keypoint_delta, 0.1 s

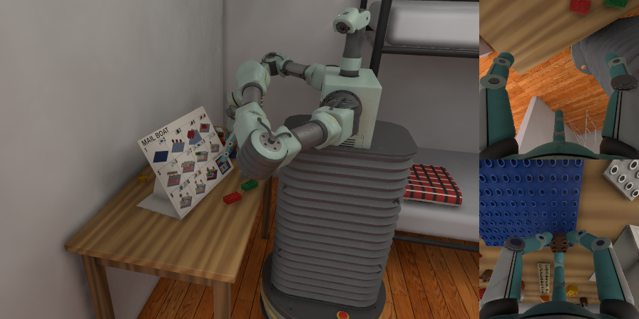R -2 672 1475, 1 100 1, -69 1 -73, 25, tips 0 -20 146, 18 10 146, -18 10 146. L 41 457 951, 0 100 0, 22 0 98, 142, tips 0 82 147, 71 -41 147, -71 -41 147. Base. Camera 714, 1 44 90, 100 -2 0

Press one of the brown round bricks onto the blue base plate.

R500504500491501489511500511t500520489i474485483m526486483 L500500500
